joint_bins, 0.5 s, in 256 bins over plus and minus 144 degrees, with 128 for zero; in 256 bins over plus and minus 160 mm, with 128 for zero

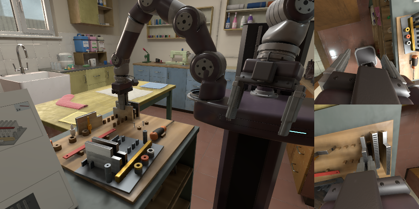R joints 92 29 19 101 -1 31 0, 42 -578 77, 0 0 -100, -100 4 0, 11. L joints -50 -1 9 130 -17 28 41, 287 -39 214, 27 -11 -96, -40 -92 -1, 94. Torso joints 731. Base. Camera 678 -71 365, -84 -43 -33, -46 89 1

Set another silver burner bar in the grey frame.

127 122 125 130 128 135 125 0 128 128 128 128 128 128 128 255 128 128 128 128
